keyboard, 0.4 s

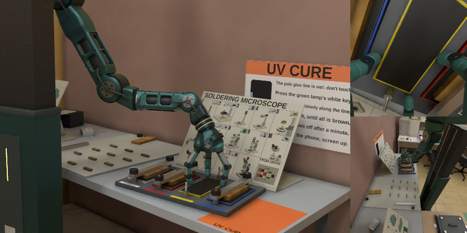R 112 433 1309, 0 100 0, -81 0 59, 97, tips 0 -57 152, 50 29 153, -48 28 152. Base. Camera 467, 0 18 98, 100 -2 0

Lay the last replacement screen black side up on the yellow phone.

> a2 s9 e1 x1 index -1 -1 0 middle -1 0 0
